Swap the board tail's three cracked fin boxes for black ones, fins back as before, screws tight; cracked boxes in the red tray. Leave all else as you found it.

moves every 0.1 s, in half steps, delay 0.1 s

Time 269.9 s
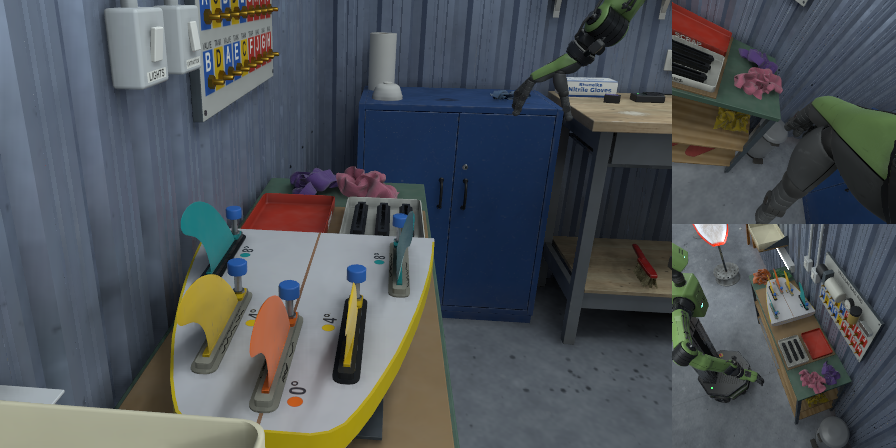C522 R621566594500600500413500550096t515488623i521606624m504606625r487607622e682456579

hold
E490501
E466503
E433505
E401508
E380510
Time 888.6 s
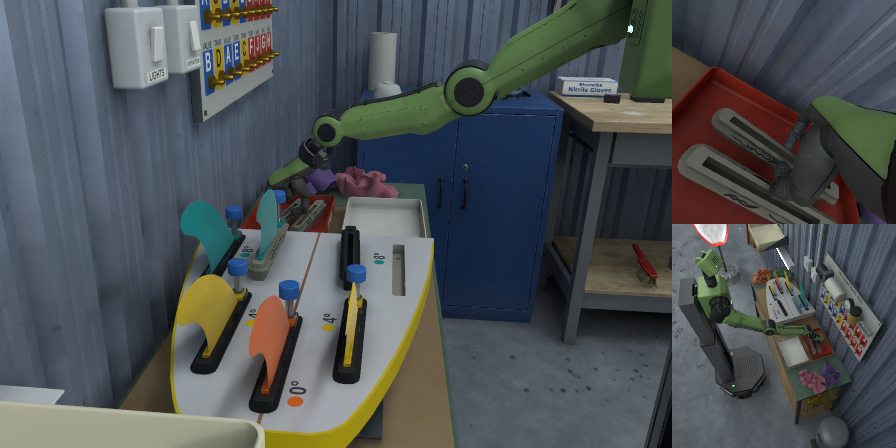C522 R476616553505600504404504528011t517528607i518564608m507545563r490543555e564542527

hold
Rt500499500
hold
hold
R500486500t500499500
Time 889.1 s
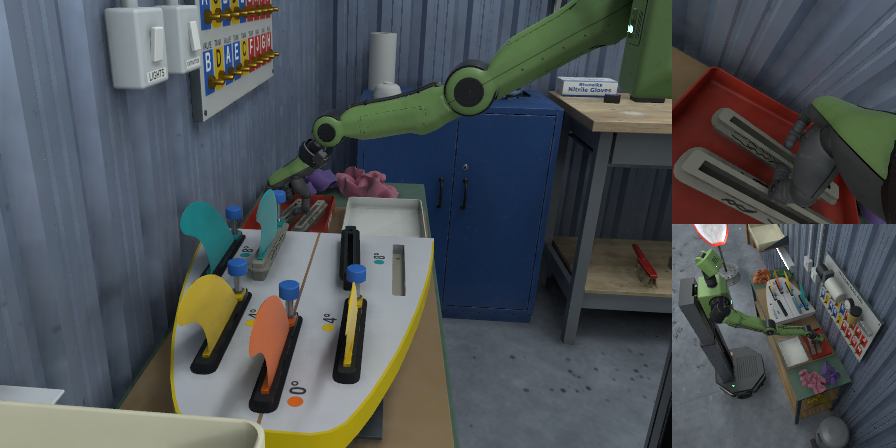C522 R476616553505600504404504528013t517527607i518565608m507545563r490543555e564542527

R500474500500500497500
R500468500t500501500i500501500m500499503r500499503
R500464500500500500500m500499507r500497506
R508454506501504502500m500499508r500498507
R517440514500508500500m500500506r500499506
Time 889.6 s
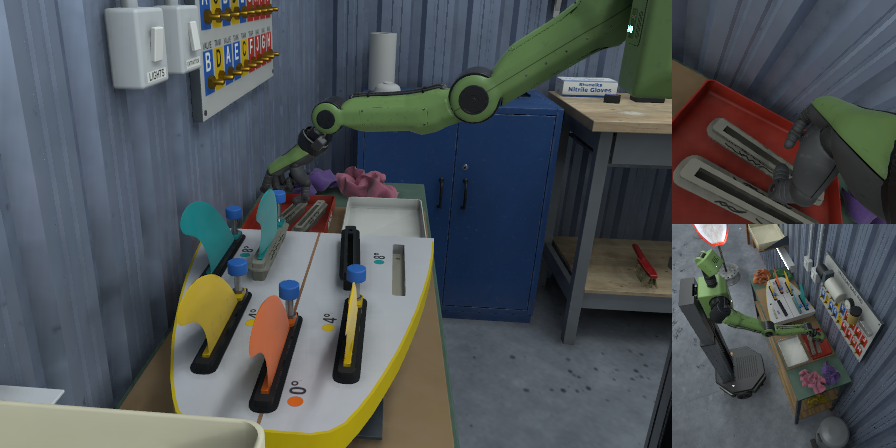C522 R476608553506600504404505528012t517527607i518566608m507543568r490541560e566545527

R533432525499514498500m500500505r500499504
R546428534497520497500r500499503
R556430540496524498500
R557430541498526501500
R560432541500526503500
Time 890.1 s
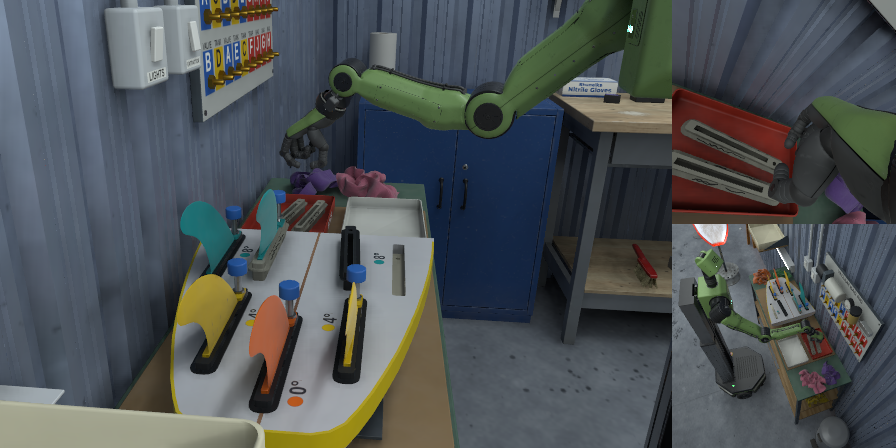C522 R487590561507600501410505543012t517527607i518566608m507543574r490540566e575553531

R560434539500526503500
R551444531501522504500
R540458524503516503500
R521478513501508502500
hold
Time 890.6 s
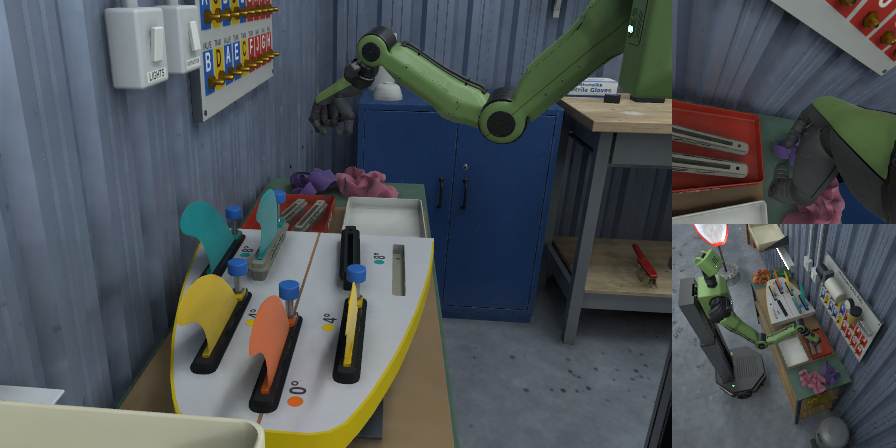C522 R500575569503600501420502560012t517527607i518566608m507543574r490540566e584557538

hold
hold
hold
R501498502 B499500503
B496500510
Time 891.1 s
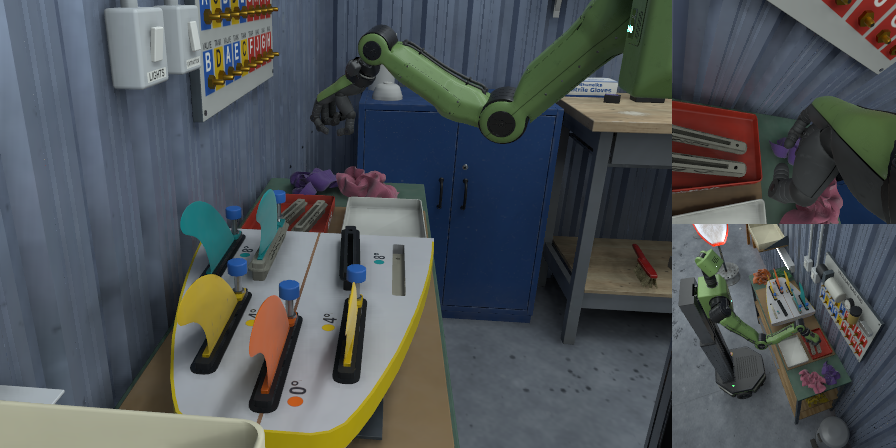C522 R500575570503600501420502560012t517527607i518566608m507543574r490540566e584557539

B491500521
R500498497 B487500533
B483499544
R500500497 B479499554
R499500498 B475499561
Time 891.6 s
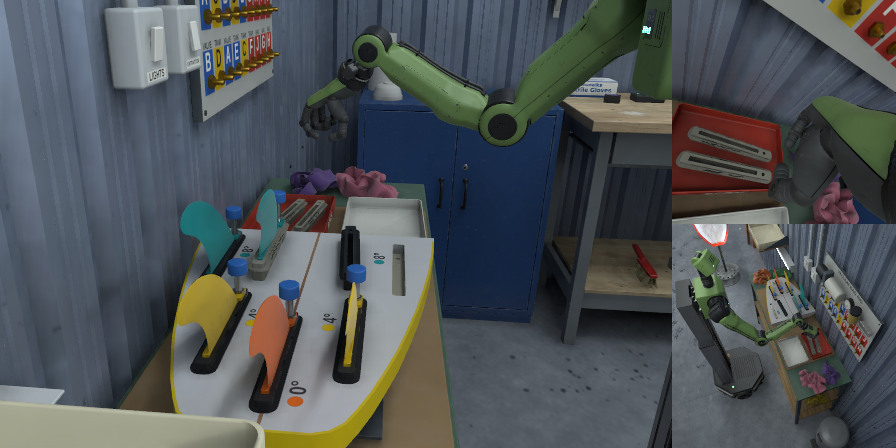C522 R495575552503600502414502551012t517527607i518566608m507543574r490540566e582557532

B472498567
R502498499 B470498573
B469498576
B469498578
R500500500 B469498579
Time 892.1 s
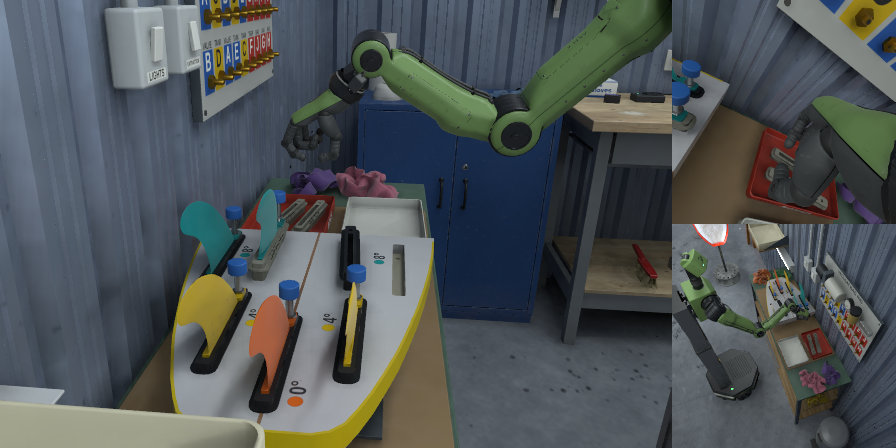C522 R491575504503600502403502523012t517527607i518566608m507543574r490540566e580557510

B469498577
B470498575
B472498571
B474498564
B477498555
